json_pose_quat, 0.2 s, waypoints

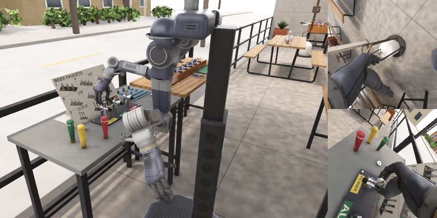R 541 -85 123, 0 0 -100, 32 95 -1, 24, tips 14 26 124, 23 64 125, 6 65 125, -10 43 56, -22 42 51. L -28 462 138, -59 -43 -69, 5 -87 49, 96, tips 15 12 123, 21 -106 124, 4 -106 125, -13 -107 122, -28 -104 102. Base. Camera -182 1053 682, 27 -87 -42, -95 -30 3
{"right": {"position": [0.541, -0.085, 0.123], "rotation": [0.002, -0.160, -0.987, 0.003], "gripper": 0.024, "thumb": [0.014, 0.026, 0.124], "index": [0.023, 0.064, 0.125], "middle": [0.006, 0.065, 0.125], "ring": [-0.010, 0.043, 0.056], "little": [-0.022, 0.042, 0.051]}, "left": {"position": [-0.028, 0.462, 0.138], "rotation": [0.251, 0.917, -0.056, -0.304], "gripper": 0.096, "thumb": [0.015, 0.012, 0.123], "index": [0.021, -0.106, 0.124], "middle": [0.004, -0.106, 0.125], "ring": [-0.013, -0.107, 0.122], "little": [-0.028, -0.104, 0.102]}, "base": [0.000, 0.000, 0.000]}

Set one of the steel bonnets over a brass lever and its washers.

{"right": {"position": [0.539, -0.085, 0.123], "rotation": [0.003, -0.337, -0.941, 0.002], "gripper": 0.009, "thumb": [0.018, 0.049, 0.117], "index": [0.022, 0.053, 0.122], "middle": [0.006, 0.055, 0.121], "ring": [-0.010, 0.042, 0.056], "little": [-0.021, 0.042, 0.051]}, "left": {"position": [-0.029, 0.463, 0.138], "rotation": [0.251, 0.918, -0.056, -0.303]}}
